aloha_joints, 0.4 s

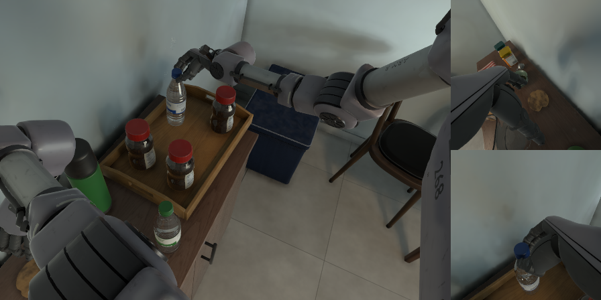R joints 13 29 62 33 -25 52, 590 -525 213, 55 42 -72, 60 -80 0, 20, tips 15 29 124, 22 64 126, 5 64 125, -12 55 120, -31 59 109. L joints 50 -20 26 137 78 -69, 617 22 210, 14 -17 -98, -12 -98 15, 96, tips 15 12 123, 26 -105 124, 5 -106 125, -16 -106 122, -40 -102 103. Torso joints 699. Base. Camera 212 143 828, 17 -60 -78, -91 -40 11
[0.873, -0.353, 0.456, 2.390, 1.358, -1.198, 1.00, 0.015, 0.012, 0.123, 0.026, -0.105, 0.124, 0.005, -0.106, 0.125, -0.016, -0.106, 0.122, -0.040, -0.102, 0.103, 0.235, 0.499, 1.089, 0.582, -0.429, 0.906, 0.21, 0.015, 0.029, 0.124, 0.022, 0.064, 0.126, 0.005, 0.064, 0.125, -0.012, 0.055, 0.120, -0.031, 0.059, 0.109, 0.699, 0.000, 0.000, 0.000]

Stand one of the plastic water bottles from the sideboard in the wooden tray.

[0.872, -0.352, 0.457, 2.390, 1.359, -1.198, 1.00, 0.015, 0.012, 0.123, 0.026, -0.105, 0.124, 0.005, -0.106, 0.125, -0.016, -0.106, 0.122, -0.040, -0.102, 0.103, 0.241, 0.489, 1.065, 0.574, -0.412, 0.905, 0.05, 0.019, 0.051, 0.117, 0.021, 0.051, 0.121, 0.005, 0.055, 0.122, -0.012, 0.055, 0.120, -0.031, 0.059, 0.109, 0.699, 0.000, 0.000, 0.000]
